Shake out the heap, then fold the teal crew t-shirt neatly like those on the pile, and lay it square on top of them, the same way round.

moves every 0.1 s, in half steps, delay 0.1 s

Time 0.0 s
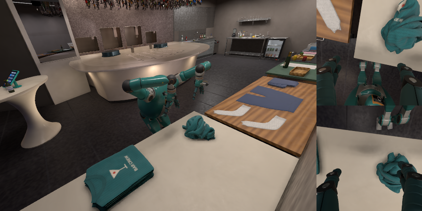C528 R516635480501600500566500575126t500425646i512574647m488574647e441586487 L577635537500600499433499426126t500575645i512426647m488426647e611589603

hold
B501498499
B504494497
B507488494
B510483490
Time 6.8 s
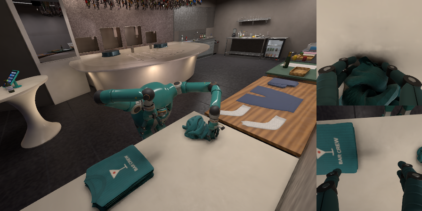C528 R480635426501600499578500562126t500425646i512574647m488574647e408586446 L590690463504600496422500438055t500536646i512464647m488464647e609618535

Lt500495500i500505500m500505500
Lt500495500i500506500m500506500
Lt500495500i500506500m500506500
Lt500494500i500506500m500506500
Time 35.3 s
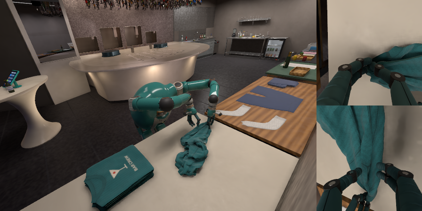C528 R563677487525591468443541571032t500475646i512524646m488524646e504606448 L597686500500600500431500427000t500509645i512498646m488494647e619623572

R504514495
R504514495
R504514495
R504514495
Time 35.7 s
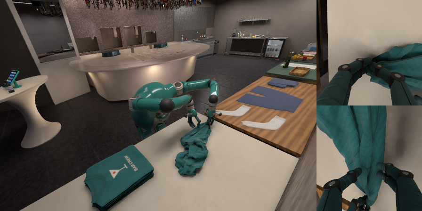C528 R564680485525591468443541571032t500475646i512524646m488524646e505608448 L597686500500600500431500427000t500509645i512498646m488494647e619623572

R504514495
R504514495
R503514497
R503512497
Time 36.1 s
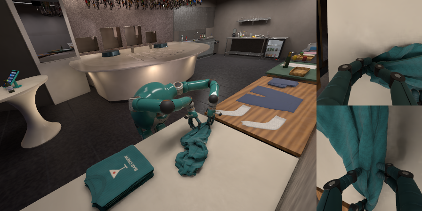C528 R565683485525591468443541571032t500475646i512524646m488524646e505610447 L597686500500600500431500427000t500509645i512498646m488494647e619623572

R503508497
hold
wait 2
Rt500505500i500495500m500495500
R501500498
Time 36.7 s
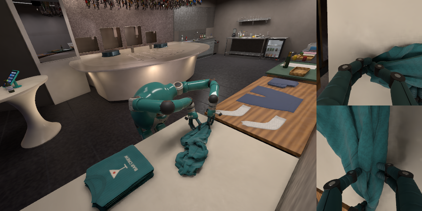C528 R566684484525591468443541571032t500475646i512524646m488524646e505610447 L597686500500600500431500427000t500509645i512498646m488494647e619623572

Rt500505500i500495500m500495500
R502500496t500505500i500495500m500495500
Rt500505500i500495500m500495500
R501502498t500505500i500495500m500495500
